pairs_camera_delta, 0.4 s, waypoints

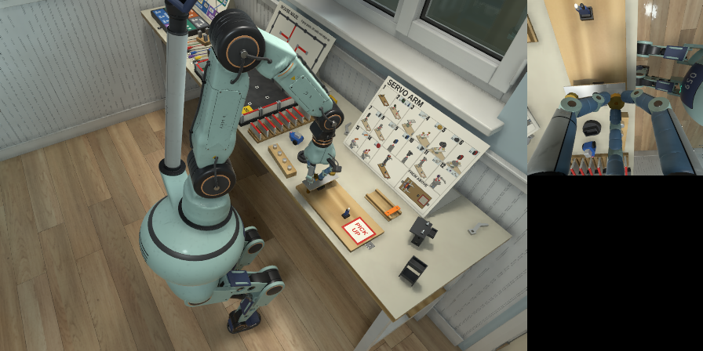R 170 -1 1171, -2 67 74, -100 -5 3, 19, tips 0 -16 147, 16 9 147, -15 9 146. Base. Camera 1734, 2 -66 -75

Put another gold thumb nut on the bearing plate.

position x=-11 y=+11 z=+24 rotation rx=+0.2 ry=-3.3 rz=-3.1 grip=-15 thumb thumb_x=+0 thumb_y=+5 thumb_z=-2 index index_x=-8 index_y=-5 index_z=-4 middle middle_x=+7 middle_y=-4 middle_z=-4 | base forward=+0 left=+0 turn_left=+0.0
